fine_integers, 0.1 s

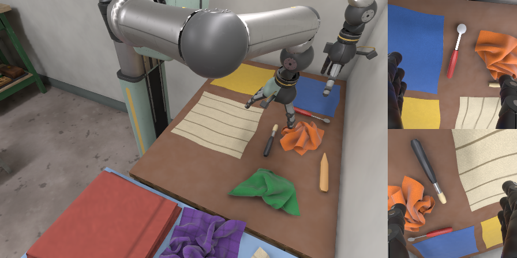R 463 -73 932, -12 21 -97, -96 22 16, 126, tips 0 -75 145, 23 74 147, 0 74 147, -23 74 147. L 611 145 967, 0 0 -100, 0 -100 0, 126, tips 0 76 145, 23 -74 147, 0 -74 147, -23 -74 147. Base. Camera 510 -705 1429, -34 63 -70, 89 45 -2
46311,-7287,93223,-19077,24229,3653,12610,0,-7534,14507,2303,7366,14673,0,7365,14673,-2303,7366,14673,61075,14533,96738,-31408,3,26,12610,0,7574,14486,2303,-7405,14655,0,-7405,14655,-2303,-7405,14655,0,0,0

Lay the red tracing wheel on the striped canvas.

47204,-8291,93521,-20332,23516,2355,12610,0,-7528,14510,2303,7360,14675,0,7360,14675,-2303,7360,14675,61094,14525,96774,-31416,4,8,12610,0,7574,14486,2303,-7405,14655,0,-7405,14655,-2303,-7405,14655,0,0,0
